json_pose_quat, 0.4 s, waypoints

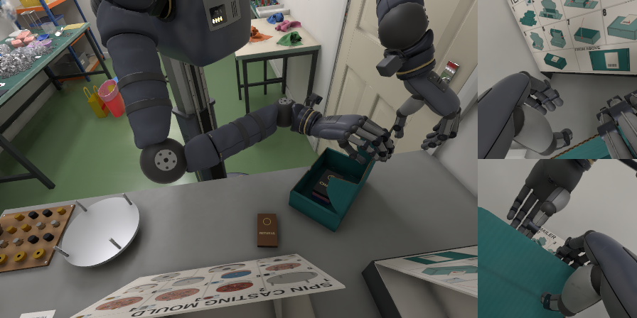R 573 -52 258, 80 -1 -60, 60 -1 80, 47, tips 15 16 124, 21 78 125, 4 78 125, -12 78 122, -28 81 109. L 625 14 283, -2 0 -100, -100 2 2, 36, tips 15 -22 124, 21 -72 125, 4 -73 125, -12 -73 121, -27 -76 109. Base. Camera 601 -492 634, -49 50 -71, 77 64 -9
{"right": {"position": [0.573, -0.052, 0.258], "rotation": [0.318, 0.638, 0.627, 0.314], "gripper": 0.047, "thumb": [0.015, 0.016, 0.124], "index": [0.021, 0.078, 0.125], "middle": [0.004, 0.078, 0.125], "ring": [-0.012, 0.078, 0.122], "little": [-0.028, 0.081, 0.109]}, "left": {"position": [0.625, 0.014, 0.283], "rotation": [0.007, 0.702, -0.713, -0.006], "gripper": 0.036, "thumb": [0.015, -0.022, 0.124], "index": [0.021, -0.072, 0.125], "middle": [0.004, -0.073, 0.125], "ring": [-0.012, -0.073, 0.121], "little": [-0.027, -0.076, 0.109]}, "base": [0.000, 0.000, 0.000]}

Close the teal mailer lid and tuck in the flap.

{"right": {"position": [0.568, -0.053, 0.264], "rotation": [0.315, 0.640, 0.628, 0.312], "gripper": 0.033, "thumb": [0.015, 0.023, 0.124], "index": [0.021, 0.070, 0.125], "middle": [0.004, 0.070, 0.125], "ring": [-0.012, 0.070, 0.122], "little": [-0.028, 0.072, 0.109]}, "left": {"thumb": [0.015, -0.021, 0.124], "middle": [0.004, -0.072, 0.125]}}
